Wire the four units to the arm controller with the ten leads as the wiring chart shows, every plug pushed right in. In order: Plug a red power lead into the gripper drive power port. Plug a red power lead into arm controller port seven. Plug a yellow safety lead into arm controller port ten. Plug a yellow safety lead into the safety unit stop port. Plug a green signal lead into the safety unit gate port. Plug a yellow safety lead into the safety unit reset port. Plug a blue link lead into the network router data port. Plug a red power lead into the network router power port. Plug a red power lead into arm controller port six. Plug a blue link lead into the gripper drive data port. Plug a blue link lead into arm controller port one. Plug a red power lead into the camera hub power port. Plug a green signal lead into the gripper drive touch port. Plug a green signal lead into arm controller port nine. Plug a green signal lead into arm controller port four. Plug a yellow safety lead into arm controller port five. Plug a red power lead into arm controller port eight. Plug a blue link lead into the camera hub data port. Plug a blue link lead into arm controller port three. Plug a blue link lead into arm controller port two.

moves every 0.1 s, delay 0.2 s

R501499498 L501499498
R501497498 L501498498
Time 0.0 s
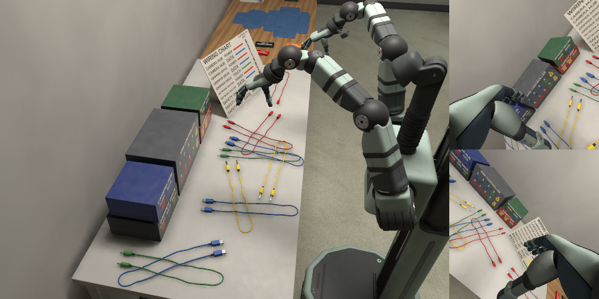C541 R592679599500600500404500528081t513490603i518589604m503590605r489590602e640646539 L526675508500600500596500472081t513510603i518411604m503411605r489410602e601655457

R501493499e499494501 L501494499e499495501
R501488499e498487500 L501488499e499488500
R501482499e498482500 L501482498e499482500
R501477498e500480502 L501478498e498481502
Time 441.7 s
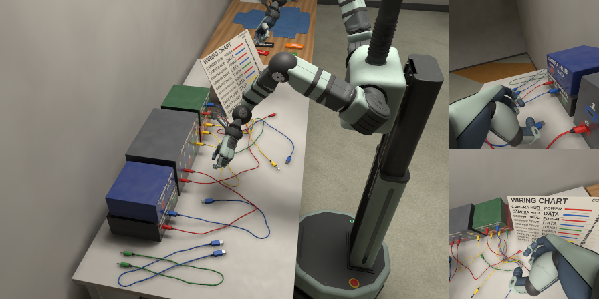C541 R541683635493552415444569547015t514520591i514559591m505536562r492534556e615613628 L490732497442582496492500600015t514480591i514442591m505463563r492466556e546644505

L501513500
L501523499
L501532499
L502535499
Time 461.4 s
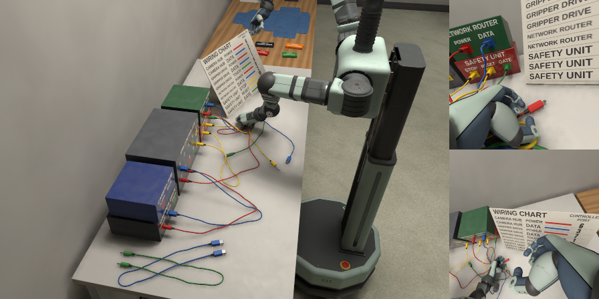C541 R536683659493552415444568547015t514520591i514559591m505536562r492534556e611613651 L523771613494582557599500510012t514478591i515443591m505464562r492466556e542681544

Li500506500
Li501505500
Lt500498500i501505500
Li501505500
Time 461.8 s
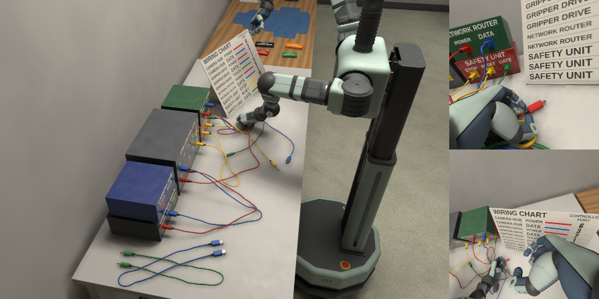C541 R536683659493552415444568547015t514520591i514559591m505536562r492534556e611613651 L523771613494582557599500510006t515474591i515448592m506464562r492466556e542681544

Lt500497500i501505500
Lt500496499i501505499
Lt500499499i500502499r500500499
Lt500495497i500505497m500500499r500500498
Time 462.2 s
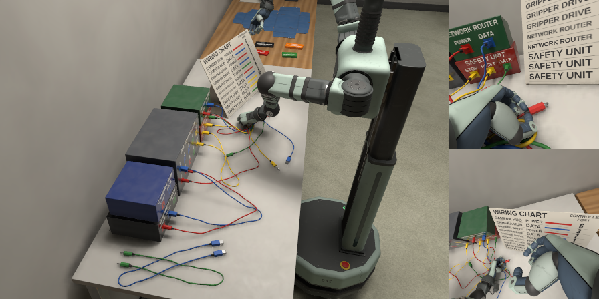C541 R536683659493552415444568547015t514520591i514559591m505536562r492534556e611613651 L523771613494582557599500510001t515472591i516453592m506464562r492466556e542681544

Lt501492496i501508495m500500497r500500497
Lt501493497
L501497499t500496498i501504498m500500497r500500498
L500495499m500500497r500500498
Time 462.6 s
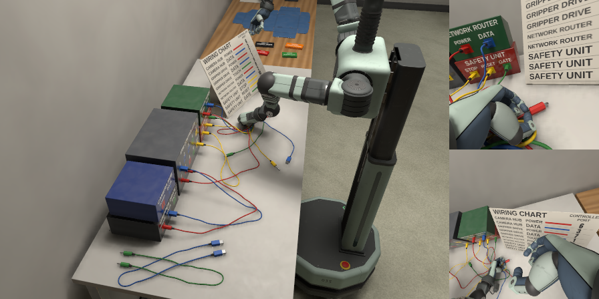C541 R536683659493552415444568547015t514520591i514559591m505536562r492534556e611613651 L523771613494582557599500510000t515471590i516456591m506464560r492466554e542681544

L500492499r500500498
L501488499i501505498m500500497r500500498
L501484499
L500482499m500500497r500500498
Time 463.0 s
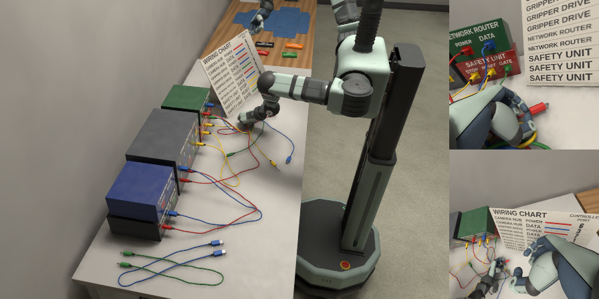C541 R536683659493552415444568547015t514520591i514559591m505536562r492534556e611613651 L523769613494582557599500510000t515471590i516456592m506463557r492466552e541680543

L500484499
L501489499
L501494499t501494498i500505497m500499499r500499499
hold
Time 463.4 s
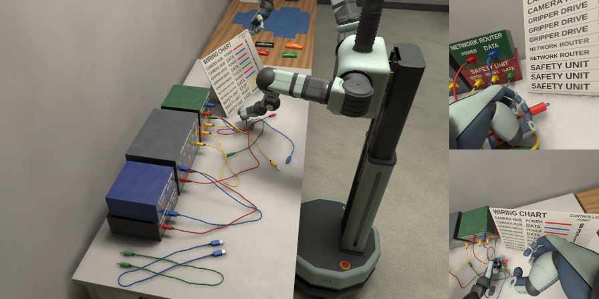C541 R536683659493552415444568547015t514520591i514559591m505536562r492534556e611613651 L523762613494582557599500510000t514471590i517456592m506463554r492466549e540675542

hold
hold
L501494498r500499499
L500486497500499500500
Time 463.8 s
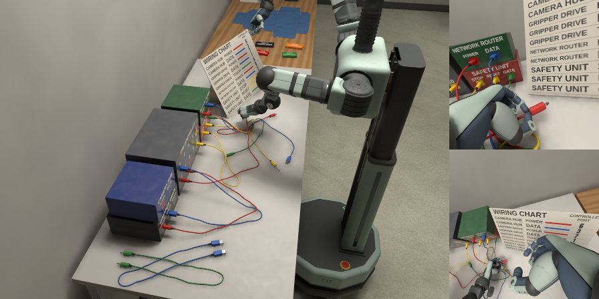C541 R536683659493552415444568547015t514520591i514559591m505536562r492534556e611613651 L523761613494582557599500510000t514471591i516456592m506463553r492465548e540674542

L498474494500497500500
L498463490501496500500
L497456487501495500500
L496453485500494500500t501493497i501506496
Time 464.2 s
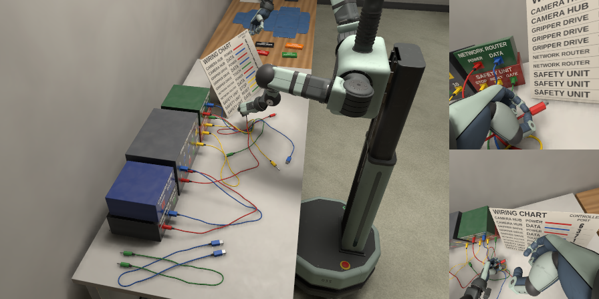C541 R536683659493552415444568547015t514520591i514559591m505536562r492534556e611613651 L523755612493582557599500512000t514471591i516456592m506463553r492464548e540671540

L495452483500493501500i501507496
L495452482500493501500t501491496i502508495
L494454480500493500500t501490495i502509494e507460487
L492456476500493500500i502510494r500499499e513452486
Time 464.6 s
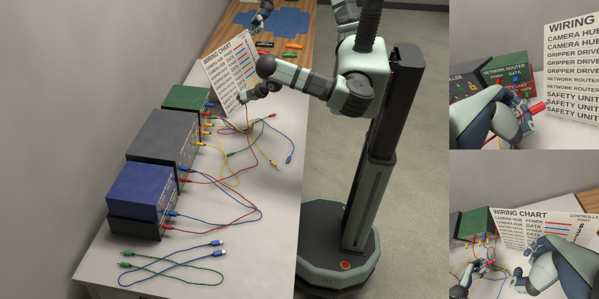C541 R536683658493552415444568547015t514520591i514559591m505536562r492534556e611613651 L521734605488582557598500521000t514471591i516456592m506463553r492464548e539657535

L491458472500493500500t502489494i503510493e517452483
L491460469500492500500t502490495i502509494m500500499e516459477
L490461467500492500500t502491496i502508495e514468472
L489464466500493500500t501492496e517470471
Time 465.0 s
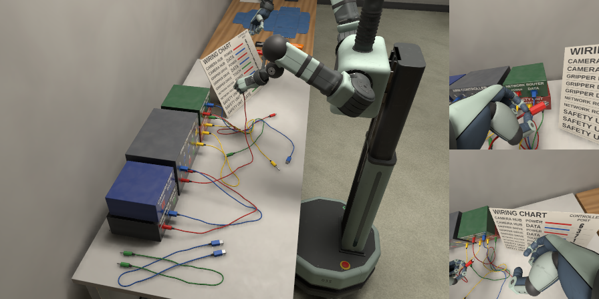C541 R536683659493552415444569547015t514520591i514559591m505536562r492534556e611613651 L517715595482581555595500531000t514470591i516456592m506463553r492463547e544638528

L488467464500493500500t501494497i501506496e516474469
L488470461500492500500m500500501e511483466
L488473459500492500500r500501501e508490464
L487475458500492500500e513489466
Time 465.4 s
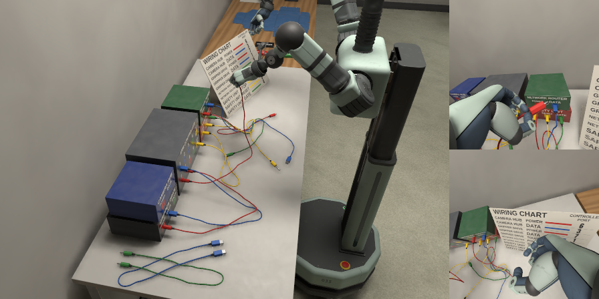C541 R536683659493552415444568547015t514520591i514559591m505536562r492534556e611613651 L512699580475581553591500542000t514470591i516456592m506463552r492463547e552624514

L486478457500492500500e517488468
L486481456500492500500
L486484454500492500500
L485487452500492500500
